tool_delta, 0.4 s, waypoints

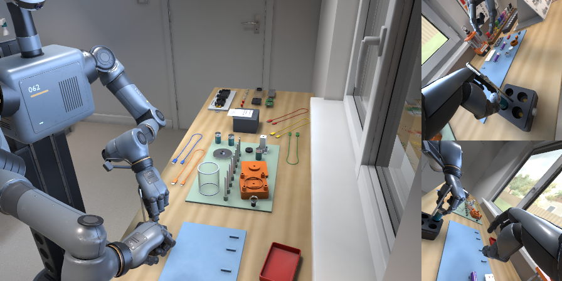R -135 619 587, 31 87 39, 55 -50 67, 18, tips 17 23 123, 26 70 125, 6 44 75, -13 40 67. L -189 701 802, 1 100 -3, -64 3 77, 9, tips 17 -29 123, 25 -65 125, 6 -45 64, -14 -43 56. Base. Camera 797, -2 49 87, 100 3 0

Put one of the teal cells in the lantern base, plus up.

R500500500500500500499t500500500i500500500m500500501r500500500 L497500506499500500491t502489497i499511497m500500500r500500500 B500500500
